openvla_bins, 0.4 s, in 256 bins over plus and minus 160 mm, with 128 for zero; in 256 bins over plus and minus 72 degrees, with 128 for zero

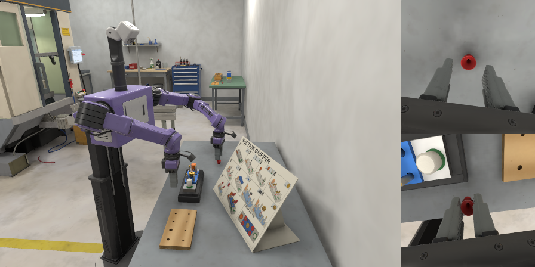R -118 219 1143, 2 94 34, -6 34 -94, 19. L 106 131 1515, 2 94 34, -31 33 -89, 46. Base. Camera 689, -2 -94 -34

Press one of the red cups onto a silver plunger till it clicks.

157 90 159 128 149 136 44 128 128 128 128 128 128 125 128 128 128
